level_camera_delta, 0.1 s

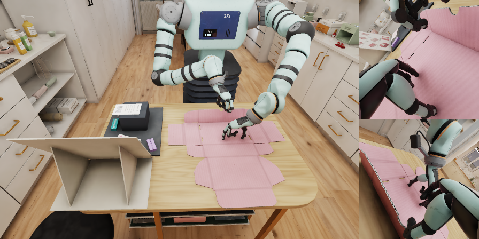R 195 488 651, 4 99 -11, 40 -12 -91, 29, tips 13 9 92, 13 64 92, 5 37 62. L 224 552 550, 0 100 0, 100 0 6, 45, tips 10 -1 103, 13 -81 104, 5 -37 62. Base. Camera 565, 0 64 77, 100 0 0

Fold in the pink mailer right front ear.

R456495515506483503511t499494504i499510506m500500500 L500513502501500500485t502491500i501510501m500500501 B500500500
